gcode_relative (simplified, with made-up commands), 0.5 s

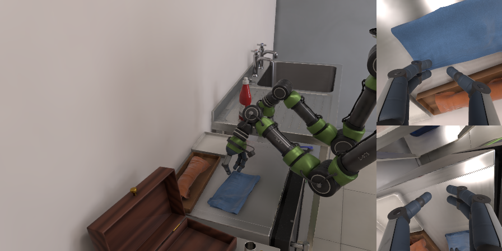R 511 -306 77, 4 4 -100, -93 37 -2, 28, tips 0 -24 146, 12 22 146, -12 22 146. L 598 1 58, 10 -1 -99, 59 81 5, 28, tips 0 23 145, 12 -22 146, -12 -22 146. Base. Camera 413 1146 856, 27 -85 -46, -96 -28 -5

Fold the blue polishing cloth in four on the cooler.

T2 G91 G1 X-11.9 Y-29.9 Z-1.2 A-2.0 B-2.0 C11.4 S28.0
